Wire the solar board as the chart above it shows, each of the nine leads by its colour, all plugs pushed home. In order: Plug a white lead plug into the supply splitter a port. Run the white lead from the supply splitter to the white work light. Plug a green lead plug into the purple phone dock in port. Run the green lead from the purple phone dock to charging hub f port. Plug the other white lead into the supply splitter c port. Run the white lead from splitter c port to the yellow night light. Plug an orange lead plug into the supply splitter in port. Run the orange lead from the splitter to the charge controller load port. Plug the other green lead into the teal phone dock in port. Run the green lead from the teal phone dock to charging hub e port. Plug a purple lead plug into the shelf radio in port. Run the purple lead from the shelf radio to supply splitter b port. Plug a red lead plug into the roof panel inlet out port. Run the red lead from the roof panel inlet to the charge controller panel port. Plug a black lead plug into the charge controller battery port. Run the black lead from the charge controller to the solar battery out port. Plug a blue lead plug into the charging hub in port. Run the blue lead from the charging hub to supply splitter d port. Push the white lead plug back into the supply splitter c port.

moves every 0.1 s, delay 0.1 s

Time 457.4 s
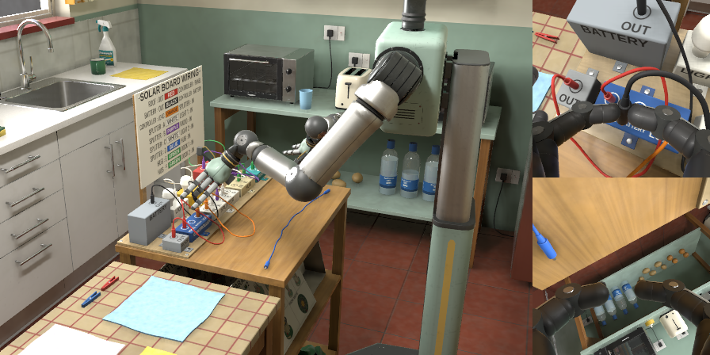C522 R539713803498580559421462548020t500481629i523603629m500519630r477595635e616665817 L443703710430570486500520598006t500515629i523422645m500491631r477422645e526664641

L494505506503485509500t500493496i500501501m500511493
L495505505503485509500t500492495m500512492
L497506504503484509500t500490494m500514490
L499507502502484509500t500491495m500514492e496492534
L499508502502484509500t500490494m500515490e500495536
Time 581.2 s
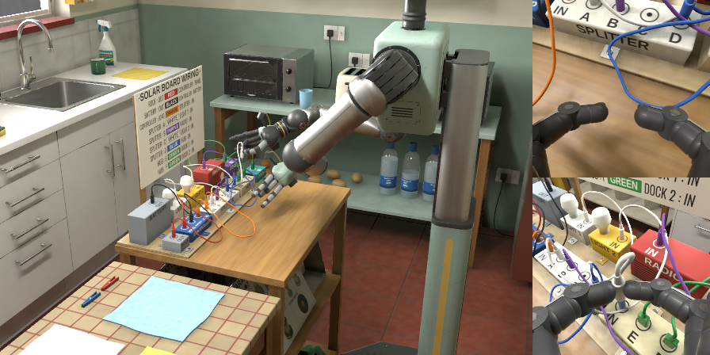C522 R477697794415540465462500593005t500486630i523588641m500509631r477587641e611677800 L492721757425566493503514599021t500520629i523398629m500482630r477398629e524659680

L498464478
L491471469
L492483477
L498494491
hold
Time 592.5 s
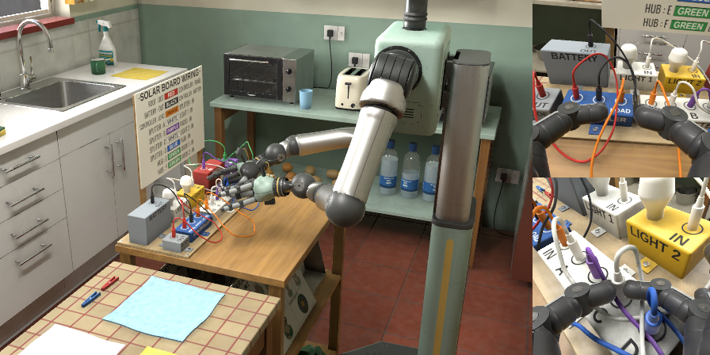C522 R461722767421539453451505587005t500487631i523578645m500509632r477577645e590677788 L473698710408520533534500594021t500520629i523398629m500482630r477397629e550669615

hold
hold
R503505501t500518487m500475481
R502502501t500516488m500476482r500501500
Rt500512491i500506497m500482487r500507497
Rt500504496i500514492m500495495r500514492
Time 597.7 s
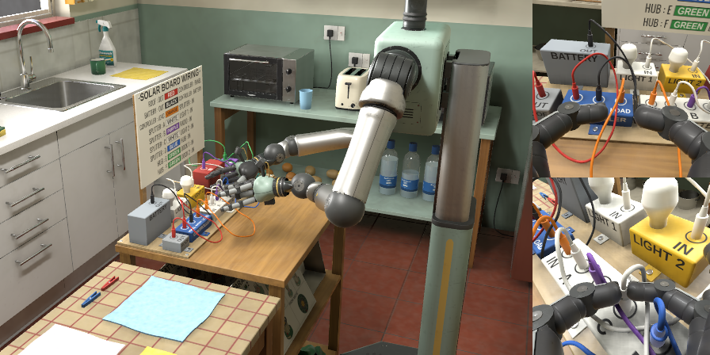C522 R459720765420537452451506587002t500491628i523577645m500512630r477584642e589677787 L473698711408520533534500594021t500520629i523398629m500482630r477397629e550669615

Rt500492501i500519489m500504501
Rt500491501i500515490m500505501r500515489
Rt500491501m500506501
Rt500493501i500512490m500504501r500504496
Rt500495501i500513490m500503501r500504496
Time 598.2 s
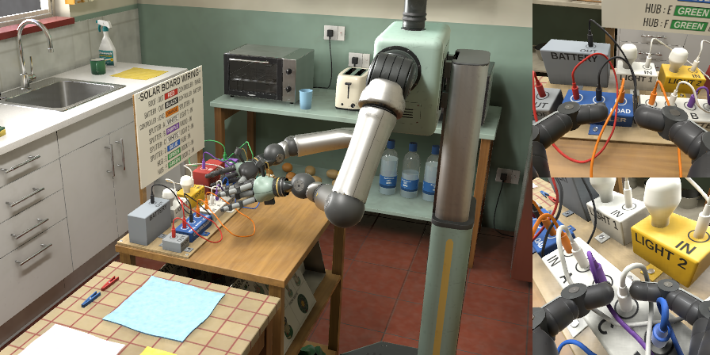C522 R459721764421537452450505586014t500484629i523590639m500515630r477598633e589677787 L473698710408520533534500594021t500520629i523398629m500482630r477397629e550669615

Ri500514489r500505495
R501498504i500516487r500503497
R501496505i500516486
R502496506t500500501i500517485r500502499
Ri500518484m500500501r500502498
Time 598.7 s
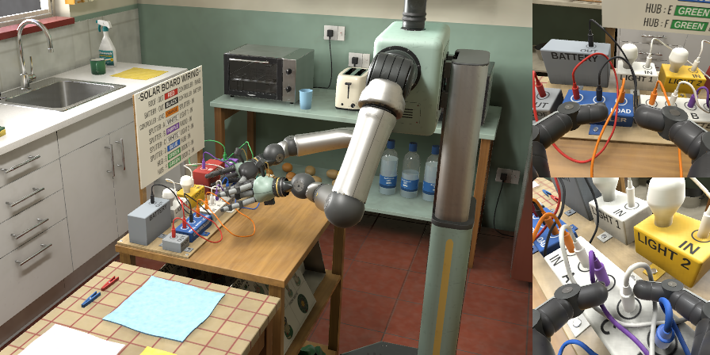C522 R459721764421538451449506586020t500480629i523593637m500518631r477601630e589677787 L473698710408520533534500594021t500520629i523398629m500482630r477397629e550669615

Rt500501500i500519482m500499500r500501499
Rt500501500i500520481r500503497
Rt500502500r500502498
Ri500521479m500498500r500502498
R501497507i500522478r500502498
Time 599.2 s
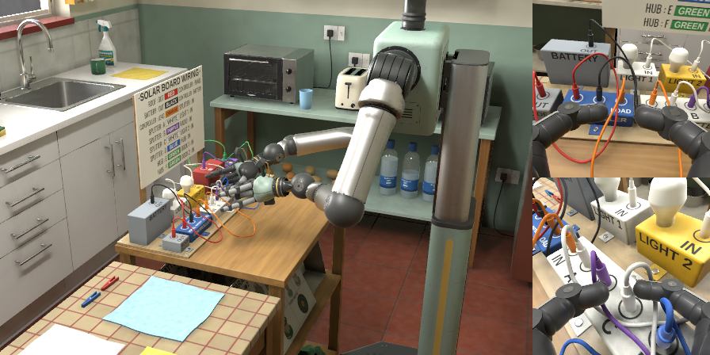C522 R459721764422538450448507585019t500481629i523594637m500518631r477601630e589677788 L473698710408520533534500594021t500520629i523398629m500482630r477397629e550669615

R500497507t500501500i500523476
R499498507t500501500i500518483r500502498
R498498506t500504500i500511490
Rt500504500i500509492r500502498
Rt500504500i500509493m500500499
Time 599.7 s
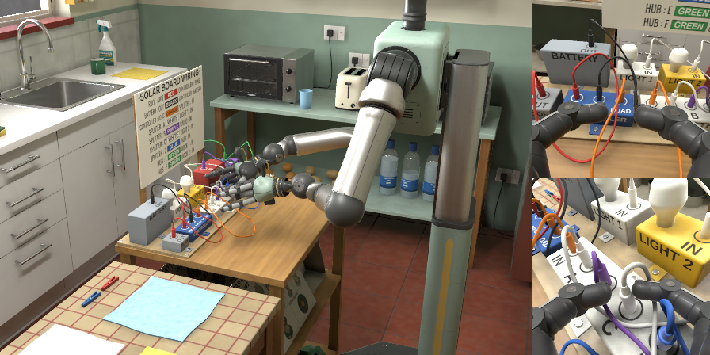C522 R459721764422537450449506586015t500483629i523594636m500516631r477600632e588677788 L473698710408520533534500594021t500520629i523398629m500482630r477397629e550669615

Rt500504500
Rm500501500
R500498505t500504500
hold
Rt500504499
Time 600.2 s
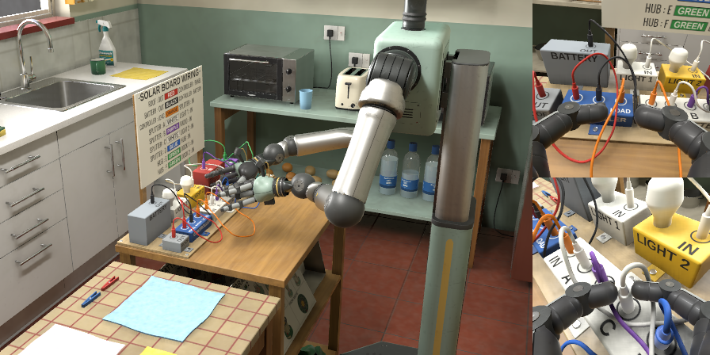C522 R459721764421537451450506586010t500488629i523592638m500516630r477600632e589677787 L473698710408520533534500594021t500520629i523398629m500482630r477397629e550669615

Rt500499500
Rt500502498i500509493m500494498r500502498
Rt500505496i500503497m500488494r500499501
Rt500508494i500500499m500485491r500496503
R501499504t500508495i500498501m500486493r500494505
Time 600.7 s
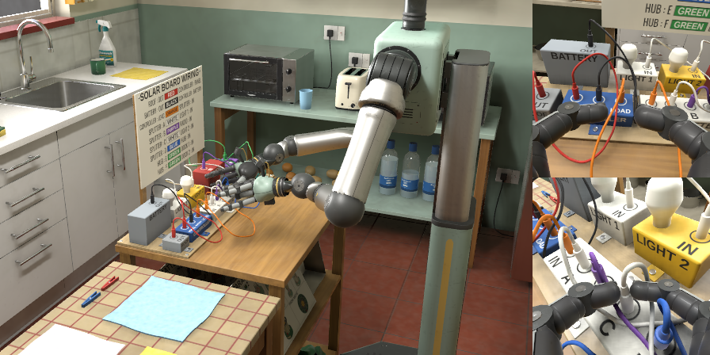C522 R459721764421537451450506586007t500490629i523592638m500515630r477599632e589677787 L473698710408520533534500594021t500520629i523398629m500482630r477397629e550669615

R501501503i500493504r500493505
R502504503i500493504r500493505
R503506503t500509495i500493504m500487493
Ri500494503r500495503
hold
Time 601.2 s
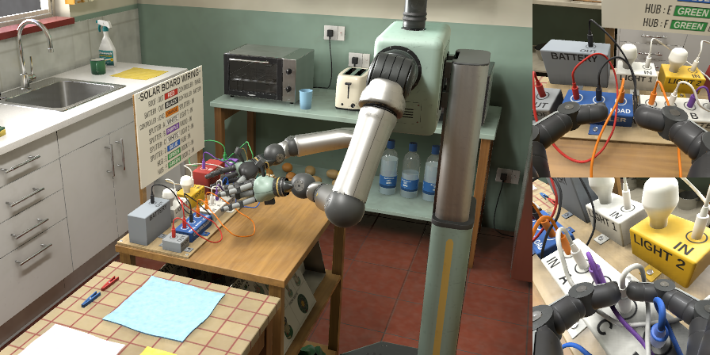C522 R459721765420536452451506587003t500491628i523583643m500512630r477590639e589677787 L473698710408520533534500594021t500520629i523398629m500482630r477397629e550669615

R502507502i500497501r500496503
Rr500495503
Rr500497502
Rr500501499
Rr500501499
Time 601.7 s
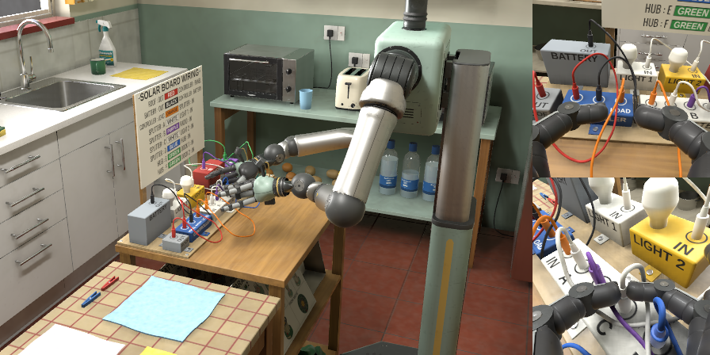C522 R459721765420536452451506587003t500491628i523578645m500511630r477584643e589677787 L473698710408520533534500594021t500520629i523398629m500482630r477397629e550669615

hold
R504506502r500498501
R505507502r500497502
R505508502
R505509503
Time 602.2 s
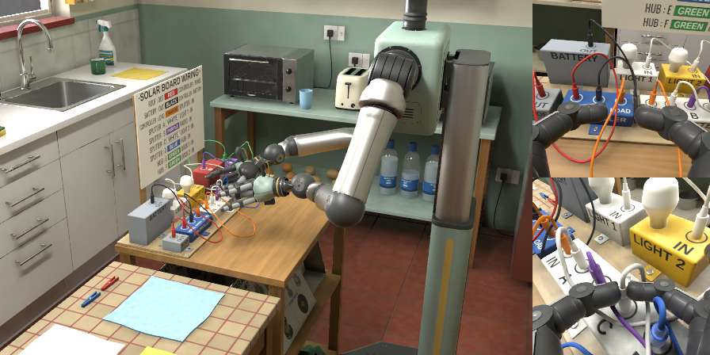C522 R459721765420536452451506587003t500491628i523578645m500511630r477584642e589677787 L473698710408520533534500594021t500520629i523398629m500482630r477397629e550669615

R505510503
R505511503m500487492r500501499
R505512503
R506513503
Rr500498501
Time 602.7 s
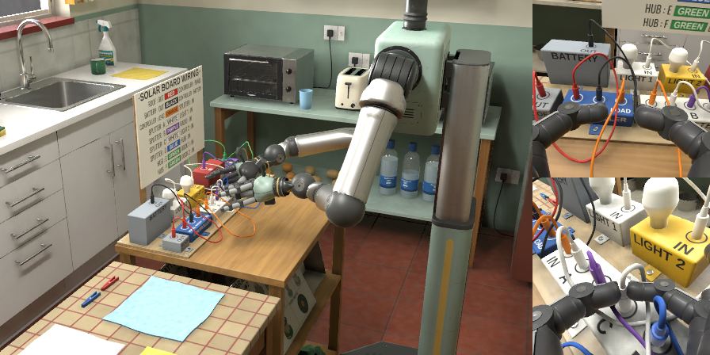C522 R459721765420536452451505587003t500491628i523578645m500511630r477583643e589677787 L473698710408520533534500594021t500520629i523398629m500482630r477397629e550669615

hold
hold
R506513502
R507513502
R508515502
R508517502
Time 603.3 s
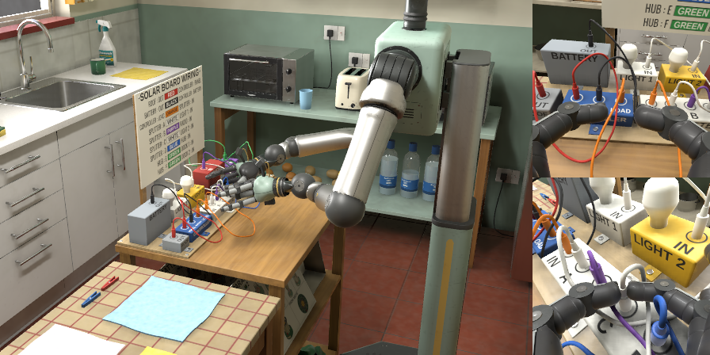C522 R459721765420536452451505587003t500491628i523578645m500512630r477582644e589677787 L473698710408520533534500594021t500520629i523398629m500482630r477397629e550669615

hold
R507517502
hold
R508517502
hold
R508517503
hold
R507517503
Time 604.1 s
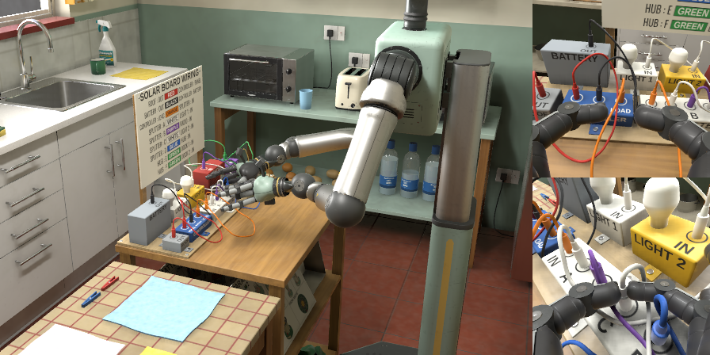C522 R459721765419535452451505587003t500491628i523578645m500512630r477582644e589677787 L473698710408520533534500594021t500520629i523398629m500482630r477397629e550669615

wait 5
R506517502
R506517501
R506518502
R506519502
hold
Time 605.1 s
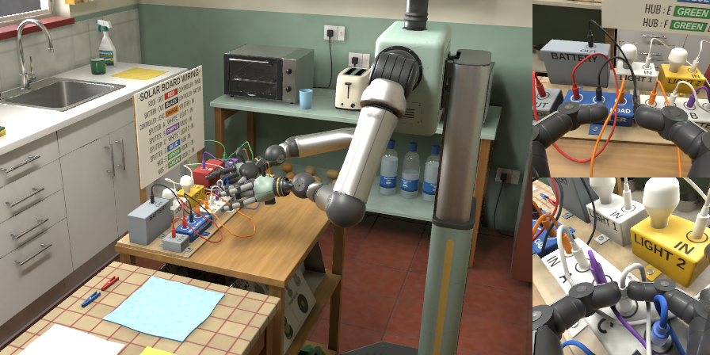C522 R459721765419535452451505587003t500491628i523578645m500512630r477582644e589677787 L474698710408520533534500594021t500520629i523398629m500482630r477397629e550669615

R506519501
hold
R507519502
hold
R507519503
hold
R506519503
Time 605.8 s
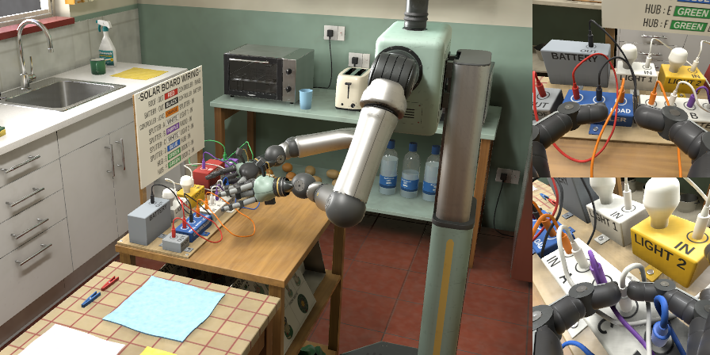C522 R459721765419535452451505587003t500491628i523578645m500512630r477582644e589677787 L474698710408520533534500594021t500520629i523398629m500482630r477397629e550669615

hold
R507519502
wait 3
R505511502
R503504501r500499500
R502503501t500505497i500506497m500491495r500505497
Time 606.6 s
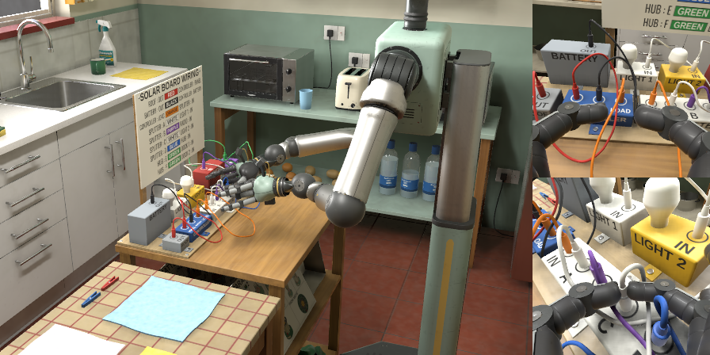C522 R459721765420536452451505587003t500491628i523578645m500512630r477582644e589677787 L473698710408520533534500594021t500520629i523398629m500482630r477397629e550669615

Rt500497499i500514492m500499498r500512492
R503503501t500492501i500519489m500504500r500514492
Rt500491501m500505501r500513491
Rt500491501i500511493m500506501r500511491
Rt500493501i500513489m500504501r500508493
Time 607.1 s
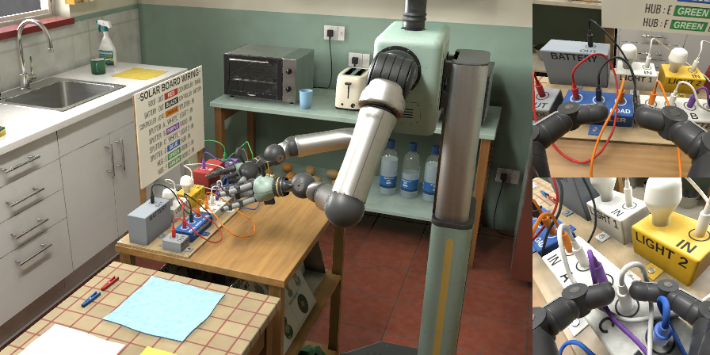C522 R459721764421537452450505587013t500484628i523590639m500515630r477596635e589677787 L473698711408520533534500594021t500520629i523398629m500482630r477397629e550669615

Ri500515487m500503501
Rt500496501i500516486m500503501
Rt500493500i500518483m500507501
Rt500489500i500517485m500511501
Rt500485500i500517484m500515500
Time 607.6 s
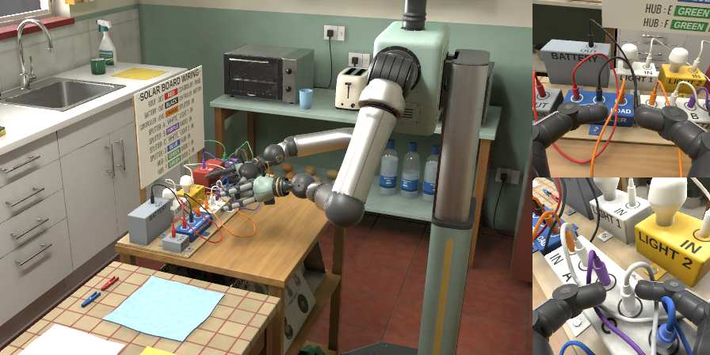C522 R459721763421537451449505586025t500477629i523594636m500520631r477602629e589677787 L473698710408520533534500594021t500520629i523398629m500482630r477397629e550669615

Rt500485500i500518483m500515500
Rt500488500i500517483m500512499
Ri500518482
Rt500496501i500516484m500504500
Rt500499502i500517483m500502501
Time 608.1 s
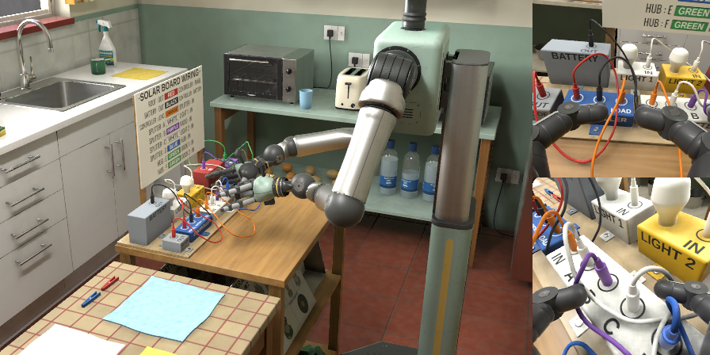C522 R460722763422537450448506585054t500463628i523596635m500534630r477602629e589677787 L473698710408520533534500594021t500520629i523398629m500482630r477397629e550669615

Rt500501502i500518482m500500501
Rt500503501i500518481m500499501
Rt500503501m500499501
Rt500504501i500519480m500498501
Rt500504501i500520479
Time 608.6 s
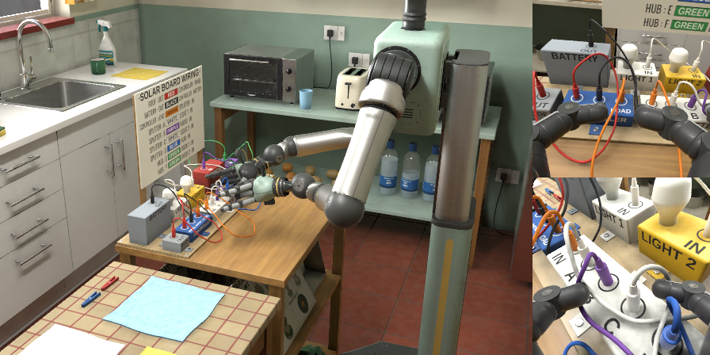C522 R460722763422537450448506585050t500465630i523597635m500532630r477602629e589677787 L473698710408520533534500594021t500520629i523398629m500482630r477397629e550669615

Rt500504501i500520478m500498501
Ri500520477
Rt500502501m500499501
Ri500521476
R502497510t500501500i500521476e505501503
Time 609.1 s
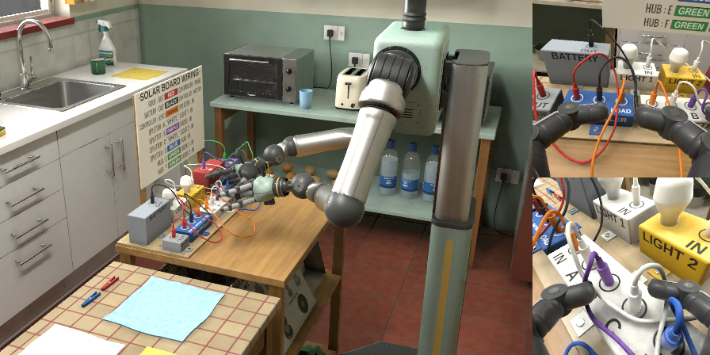C522 R460722763422537450448506585042t500469631i523598633m500529631r477602629e588677787 L473698710408520533534500594021t500520629i523398629m500482630r477397629e550669615

R505485512i500520477
R509471514
R515459512t500500499
R522458503i500510488m500500499
R530466492i500494506
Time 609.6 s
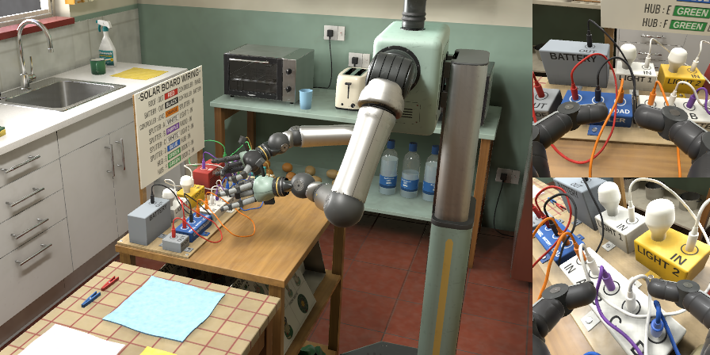C522 R464709766421537452450506586041t500470630i523613618m500529631r477602629e595678790 L473698711408520534534500594021t500520629i523398629m500482630r477397629e550669615

R535474487500501500500t500499499i500491510
R532484488501504499500i500492508
R523491493502508499500
R512496501502513499500i500501499
R504498510503517499500
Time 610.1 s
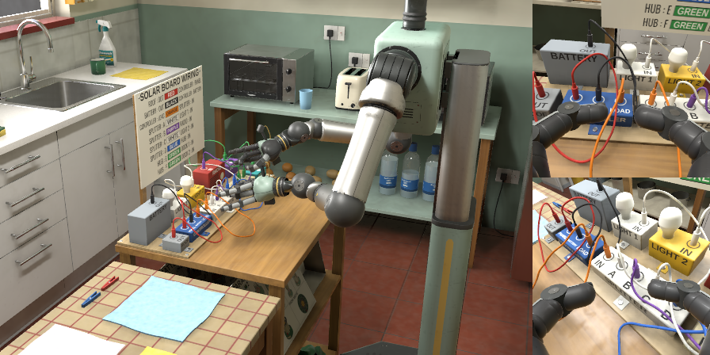C522 R479699762417540460459505591042t500469629i523600632m500529631r477602629e612682785 L473698711408520533534500594021t500520629i523398629m500482630r477397629e550669615

R503499518503518500500
R506499523503518502500i500503497
R512499528503518504500i500502498
R519499531503518505500
R526500534502518506500
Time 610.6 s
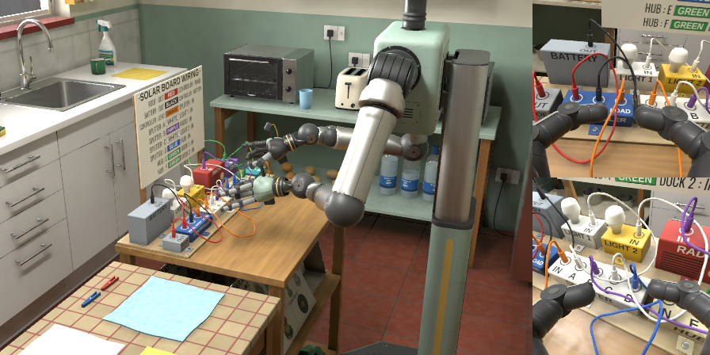C522 R482699774408538492491499600042t500469629i523601631m500529631r477602629e624683771 L473698711408520533534500594021t500520629i523398629m500482630r477397629e550669615

R531500534501517507500
R537501532501517508500
R538501528501517509500
R532501521500513508500e525491481
R521501512499509507500e516494489
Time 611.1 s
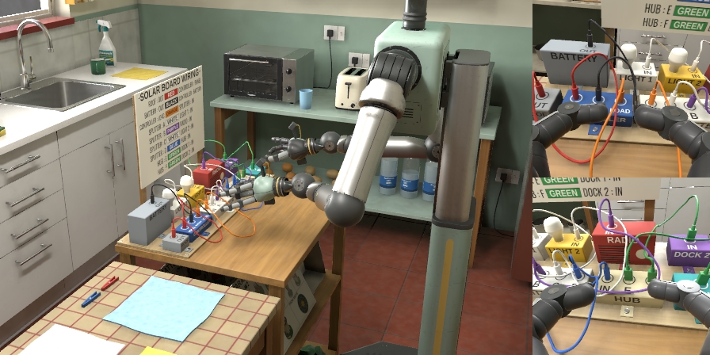C522 R500699792406526521522499598042t500469629i523601631m500529631r477602629e642679758 L473698711408520533534500594021t500520629i523398629m500482630r477397629e550669615

R511501506e507497493
R504500502
hold
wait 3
R500500500
hold
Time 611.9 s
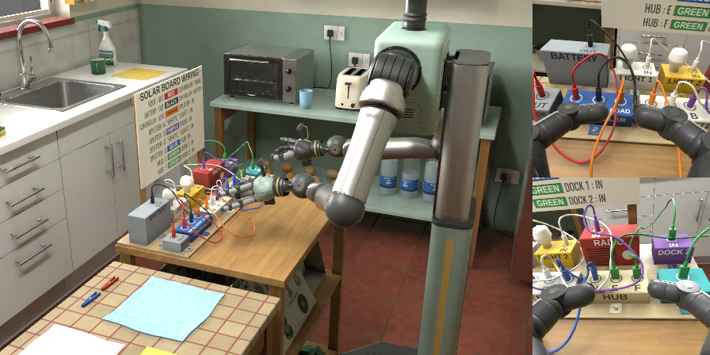C522 R504699794406521527527501596042t500469629i523601631m500529631r477602629e647678755 L473698711408520533534500594021t500520629i523398629m500482630r477397629e550669615

hold
hold
hold
hold
hold
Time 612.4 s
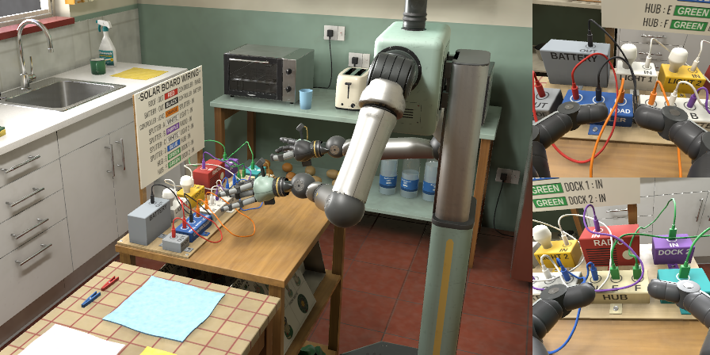C522 R504700794406521527527501596042t500469629i523601631m500529631r477602629e646678755 L473698711408520533534500594021t500520629i523398629m500482630r477397629e550669615

hold
hold
hold
hold
hold
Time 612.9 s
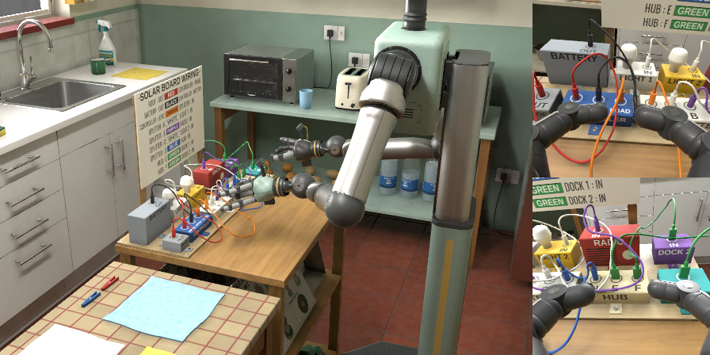C522 R504700794406521527527501596042t500469629i523601631m500529631r477602629e646678755 L473698711408520533534500594021t500520629i523398629m500482630r477397629e550669615

done
